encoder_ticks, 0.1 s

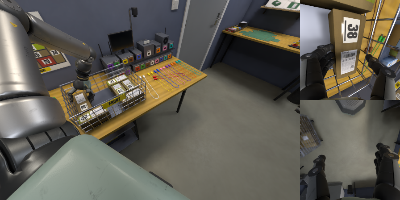R joints 165 39 -141 108 -84 51 75, 439 -305 395, 0 0 -100, 48 88 0, 126, tips 0 -75 145, 23 74 147, 0 74 147, -23 74 147. L joints -37 129 -11 93 -64 26 80, 313 647 101, -42 19 -89, -81 36 46, 82, tips 0 51 145, 23 -49 147, 0 -49 147, -23 -49 147. Torso joints 691. Base. Head 29 49. Camera 122 39 615, 58 32 -75, 48 -88 0
3923,2487,444,3280,1097,2624,2905,126,0,-75,145,23,74,147,0,74,147,-23,74,147,1622,3521,1926,3101,1315,2349,2957,82,0,51,145,23,-49,147,0,-49,147,-23,-49,147,691,0,0,2048,2374,2602

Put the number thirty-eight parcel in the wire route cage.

3923,2487,444,3280,1097,2624,2905,126,0,-75,145,23,74,147,0,74,147,-23,74,147,1527,3574,1957,3065,1282,2383,2959,82,0,51,145,23,-49,147,0,-49,147,-23,-49,147,691,0,0,2048,2373,2602
